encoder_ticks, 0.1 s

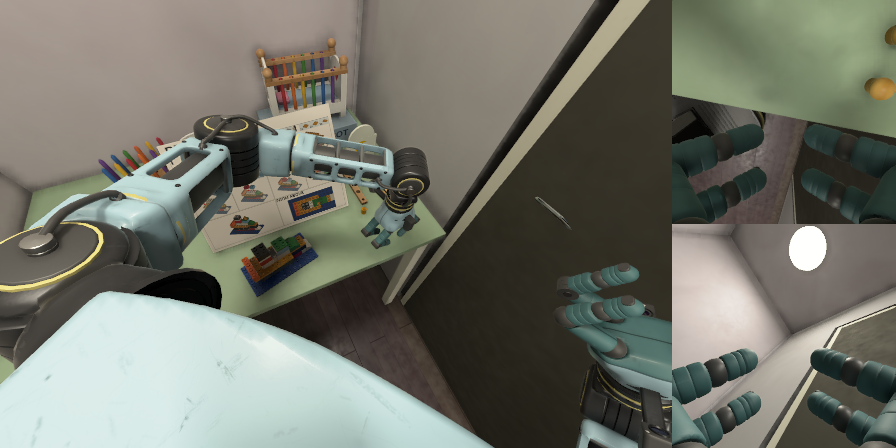R joints -29 10 7 137 -21 64 98, 298 -165 469, 16 50 85, -1 -86 51, 34, tips 19 -25 109, 19 25 109, -19 25 110, -19 -25 110. L joints 70 27 -90 92 -108 82 39, 457 75 102, -1 0 -100, 89 -45 -1, 25, tips 19 21 109, 19 -21 109, -19 -21 109, -19 21 109. Torso joints 732. Base. Head 29 57. Camera 112 33 660, 47 26 -84, 48 -88 0
1722,2157,2122,3607,1804,2773,3158,34,19,-25,109,19,25,109,-19,25,110,-19,-25,110,2850,2360,1021,3096,824,2980,2495,25,19,21,109,19,-21,109,-19,-21,109,-19,21,109,732,0,0,2048,2374,2700

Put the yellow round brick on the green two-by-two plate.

1722,2157,2122,3607,1804,2773,3158,34,19,-25,110,19,25,110,-19,25,110,-19,-25,110,2832,2363,1029,2922,835,2919,2359,25,19,21,109,19,-21,109,-19,-20,109,-19,21,109,732,0,0,2048,2373,2700
